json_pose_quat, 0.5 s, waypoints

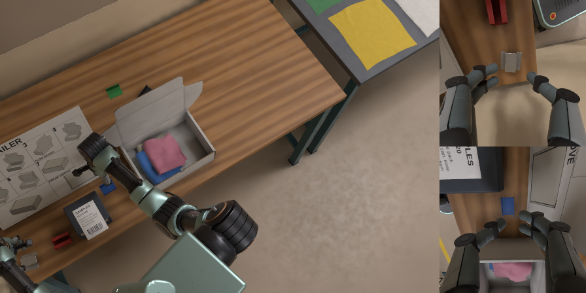R 556 -185 910, 2 6 -100, 97 -24 0, 19, tips 0 -19 145, 12 18 147, -12 17 146. L 542 173 909, -4 -6 -100, -87 49 0, 44, tips 0 31 146, 12 -30 147, -12 -30 146. Base. Camera -16 -3 2476, 21 -32 -93, -75 -66 6
{"right": {"position": [0.556, -0.185, 0.910], "rotation": [0.020, -0.786, -0.617, -0.027], "gripper": 0.019, "thumb": [0.000, -0.019, 0.145], "index": [0.012, 0.018, 0.147], "middle": [-0.012, 0.017, 0.146]}, "left": {"position": [0.542, 0.173, 0.909], "rotation": [0.032, 0.503, -0.863, 0.017], "gripper": 0.044, "thumb": [0.000, 0.031, 0.146], "index": [0.012, -0.030, 0.147], "middle": [-0.012, -0.030, 0.146]}, "base": [0.000, 0.000, 0.000]}

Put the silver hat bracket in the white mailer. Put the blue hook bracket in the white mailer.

{"right": {"position": [0.557, -0.187, 0.822], "rotation": [0.020, -0.790, -0.612, -0.028], "gripper": 0.020, "index": [0.012, 0.018, 0.146], "middle": [-0.012, 0.018, 0.146]}, "left": {"position": [0.547, 0.170, 0.820], "rotation": [0.032, 0.500, -0.866, 0.016], "thumb": [0.000, 0.031, 0.145]}}
